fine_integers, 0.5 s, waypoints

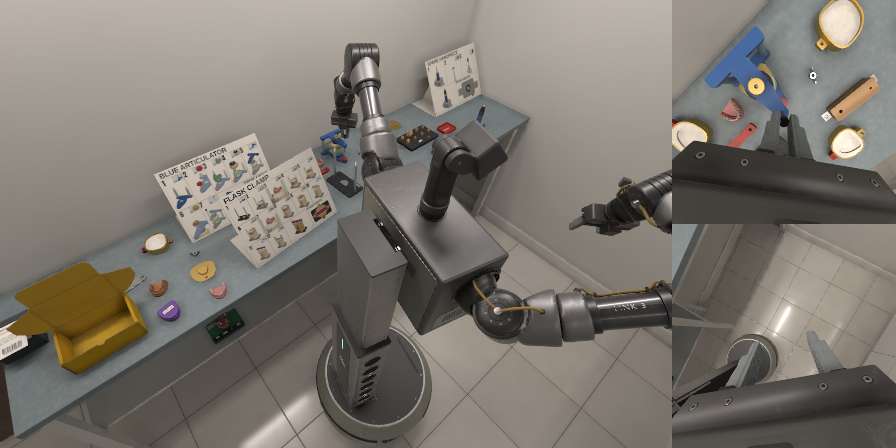R 519 -135 354, 23 34 -91, 82 -57 0, 62. L 207 804 160, 12 15 -98, 77 -64 0, 12. Base. Camera -388 -414 1102, 27 59 -76, 91 -41 0
51886,-13472,35432,-25679,-13388,-5477,6191,20691,80380,15981,-27593,-12837,-2696,1209,0,0,0

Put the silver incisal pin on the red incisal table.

51902,-13493,35414,-25679,-13388,-5476,6191,20703,80424,12335,-27603,-12835,-2690,2510,10,0,1
